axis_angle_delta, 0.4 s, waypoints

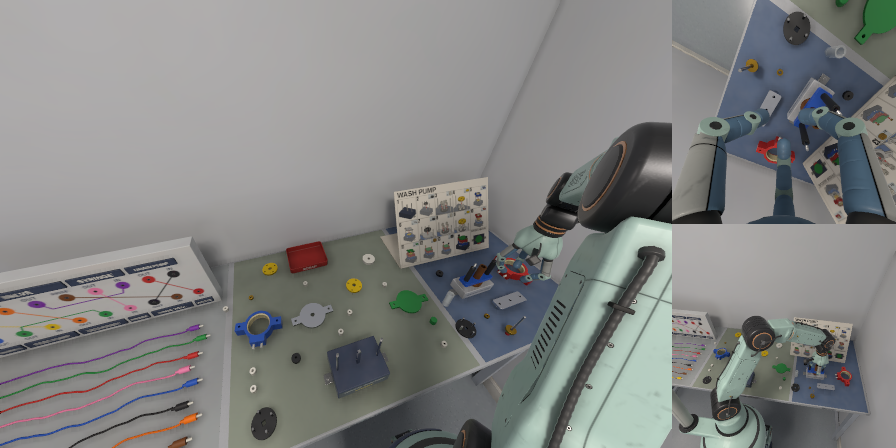R 272 -424 197, -1 0 -100, 100 -1 -1, 39, tips 0 -27 146, 24 14 147, -24 14 147. Base. Camera 52 183 700, 73 -24 -64, -32 -95 0

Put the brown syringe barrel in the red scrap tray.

position: 7.6 -0.8 -4.1; rotation: 0.08 -0.99 0.09 0.3; gripper: 3.9; thumb: 0.0 0.0 0.0; index: 0.0 0.0 0.0; middle: 0.0 0.0 0.0
base: 0.0 0.0 0.0
